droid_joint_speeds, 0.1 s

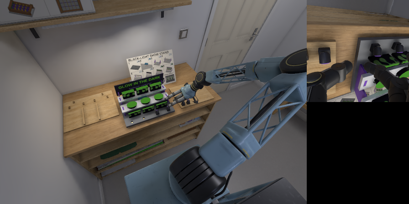R joints 81 61 54 113 -34 32 -106, 584 -275 952, 25 40 -88, -8 92 39, 23, tips 0 -23 175, 30 106 171, 0 23 177, -30 106 171. Torso joints 632. Base. Camera 11 173 1779, 59 -25 -77, -38 -92 0

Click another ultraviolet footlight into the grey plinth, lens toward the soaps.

[0.21, 0.14, 0.11, -0.44, 0.08, 0.47, -0.35, 0.81, 0.000, -0.012, 0.005, 0.000, 0.072, -0.052, 0.000, 0.000, 0.000, 0.000, 0.032, -0.016, 0.000, 0.000, 0.000, 0.00]
